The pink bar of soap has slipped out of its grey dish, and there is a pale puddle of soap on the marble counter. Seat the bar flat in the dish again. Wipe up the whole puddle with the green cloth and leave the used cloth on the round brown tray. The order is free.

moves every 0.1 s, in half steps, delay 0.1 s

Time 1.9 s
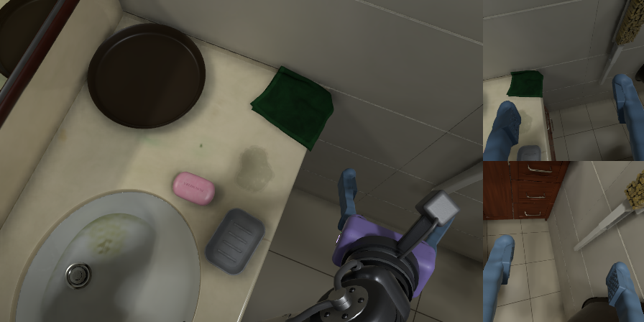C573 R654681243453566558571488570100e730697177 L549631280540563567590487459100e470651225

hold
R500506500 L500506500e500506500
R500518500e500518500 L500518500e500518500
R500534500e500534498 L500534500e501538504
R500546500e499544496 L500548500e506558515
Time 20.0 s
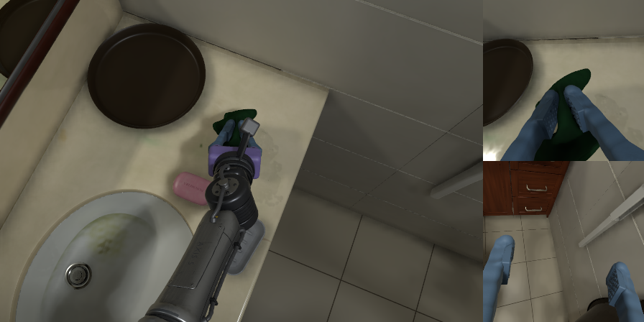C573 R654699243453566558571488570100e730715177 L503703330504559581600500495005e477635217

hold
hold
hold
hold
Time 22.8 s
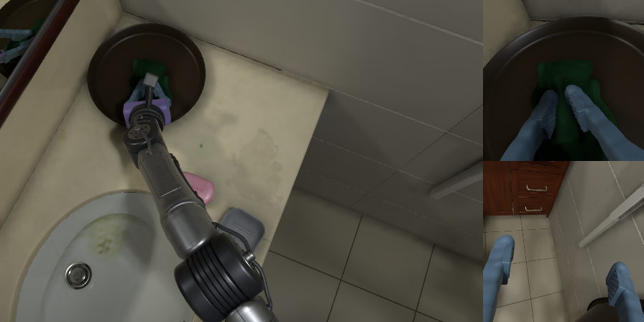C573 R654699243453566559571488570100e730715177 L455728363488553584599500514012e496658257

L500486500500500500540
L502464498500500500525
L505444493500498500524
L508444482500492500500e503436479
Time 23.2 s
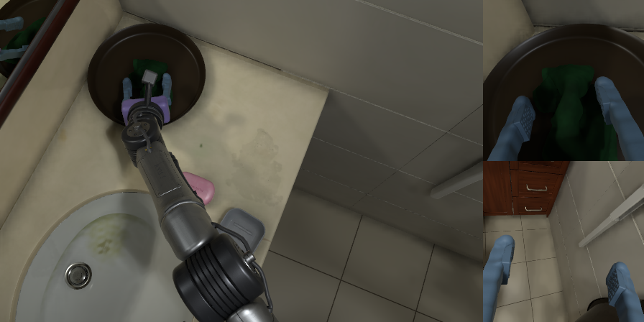C573 R654699244453566558571488570100e730715177 L455722363488553584599500514072e496655256

L511456467500484500500
L513472458498480498500
L517492459496482499500e393538401
L523498468496486499500e407572415
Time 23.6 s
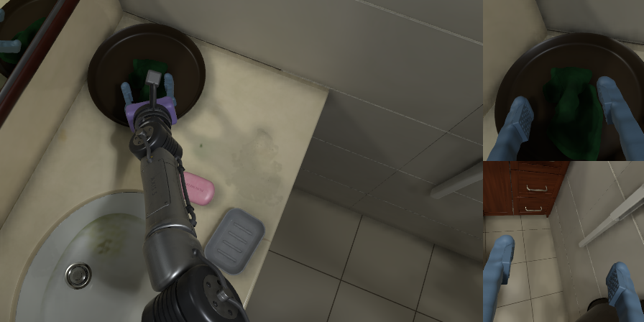C573 R654699243453566558571488570100e730715177 L458714355478554581597500526072e489645245

L520496473500486500503e450548450
L518498471500484500500e477518470
L522502460500478500500
L530508442498470498500
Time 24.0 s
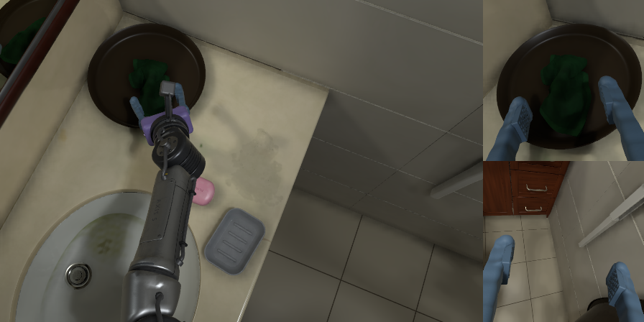C573 R654699243453566558571488570100e730715177 L463714349469555577593500537075e476655232

L535506430498464498503
L538506426498462498500
L538508424496462499500
L536510424495462497500
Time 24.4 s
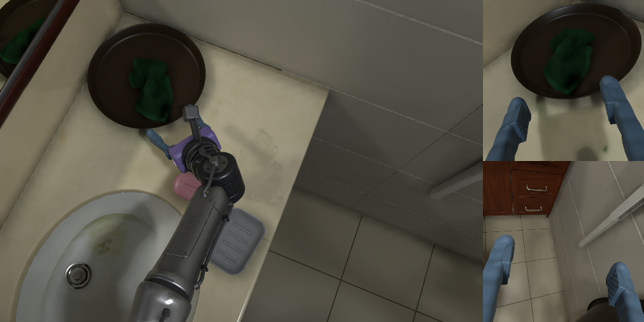C573 R654699243453566558571488570100e730715178 L471715334450556566580500560078e474653228

L538508424497462497504
L540510423495462497500
L538512424495462497500
L538512424497462497500
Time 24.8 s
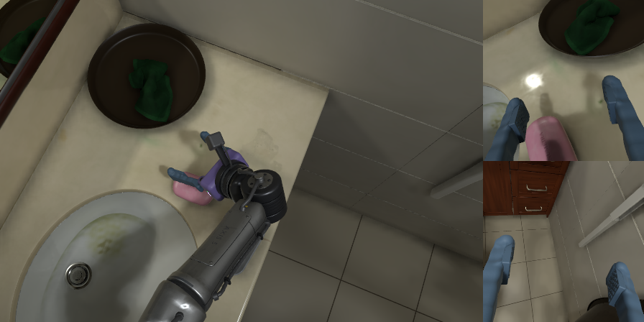C573 R654699243453566558571488570100e730715178 L480717317436559549560499580082e474653228

L535510430497464497503
L526508445496472499500
L516508463496482499500
L507504484
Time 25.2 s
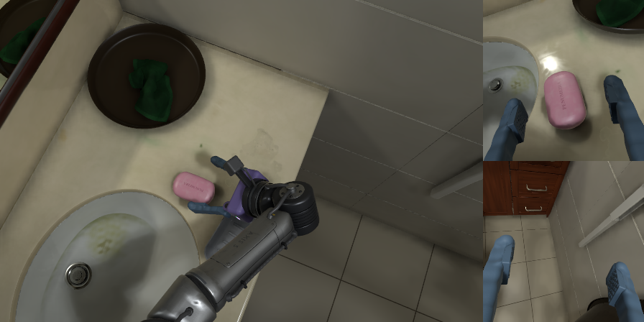C573 R654699243453566558571488570100e730715178 L487718304427560532540500591085e475659231

hold
hold
L500500500
hold
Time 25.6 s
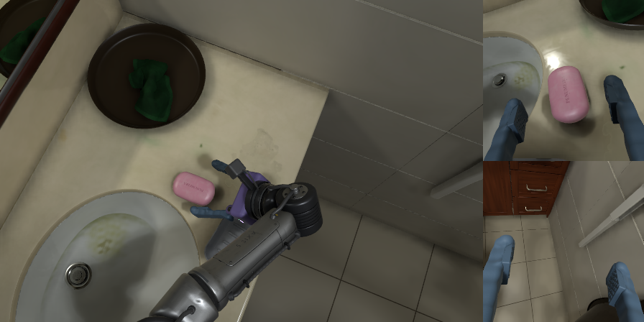C573 R654699243453566559571488570100e730715177 L488718303427561531539500592085e475659232

L495508503
L483520508
L470532513500498500500
L462540515
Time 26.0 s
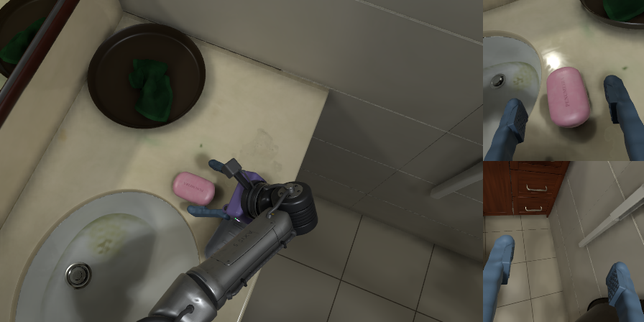C573 R654699243453566559571488570100e730715177 L485721304427561530538500592085e475659232

L468542513
L479538509
L491524504
L496510501
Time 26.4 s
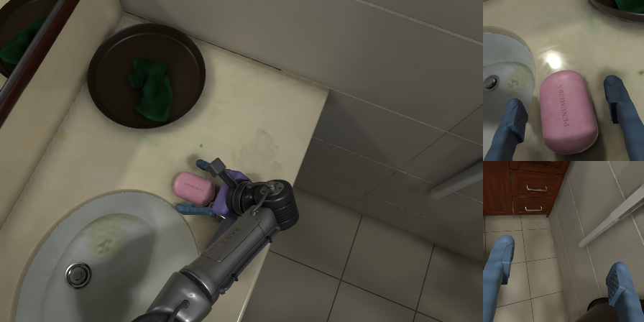C573 R654699243453566558571488570100e730715177 L479730306426561530538500593085e474663233

hold
hold
L502500500500500500467
hold
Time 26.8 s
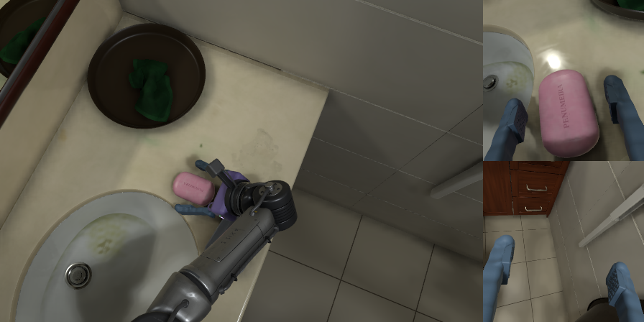C573 R654699243453566558571488570100e730715177 L479730306426561530538500593085e474664233

hold
hold
hold
hold
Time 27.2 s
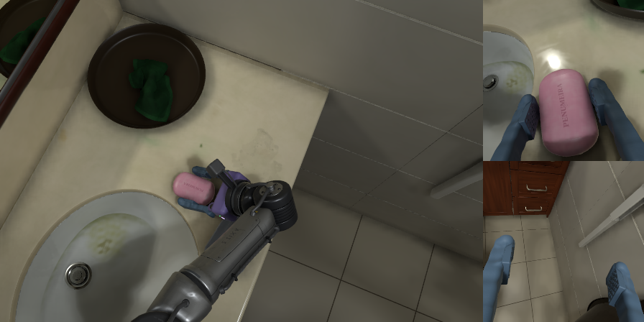C573 R654699243453566559571488570100e730715177 L479730306426561530538500593055e474664233

L500500502500500500496
hold
L500500500
hold
